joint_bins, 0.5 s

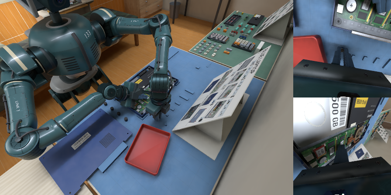R joints 75 27 -89 117 -128 44 -92, 404 98 30, 28 73 -62, -31 68 66, 0. L joints 102 14 -110 75 107 -77 57, 525 49 23, 0 -1 -100, 0 100 -1, 10. Torso joints 258. Base. Camera 741 -256 594, -44 48 -76, 76 64 -3

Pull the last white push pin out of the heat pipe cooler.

128 128 128 128 128 128 128 1 129 128 128 129 128 128 129 60 128 128 128 128
